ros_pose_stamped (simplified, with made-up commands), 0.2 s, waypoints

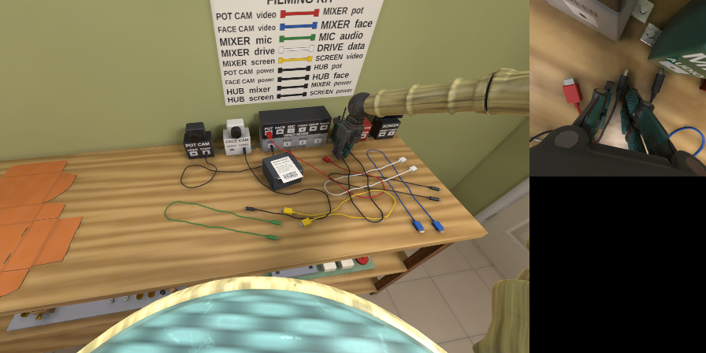R 836 -287 20, 8 3 -100, 38 -93 0, 23. Base. Head 3 48. Camera 129 3 637, 67 3 -75, 5 -100 0
pose: {position: {x: 0.8364, y: -0.2866, z: 0.0203}, orientation: {x: -0.980, y: -0.193, z: -0.042, w: 0.009}}
gripper: {position: 0.0226}
base: {forward: 0.0000, left: 0.0000, turn_left: 0.000}
head: {pan: 0.051, tilt: 0.841}

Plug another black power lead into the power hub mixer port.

pose: {position: {x: 0.8366, y: -0.2861, z: 0.0199}, orientation: {x: -0.980, y: -0.193, z: -0.046, w: 0.008}}
gripper: {position: 0.0127}
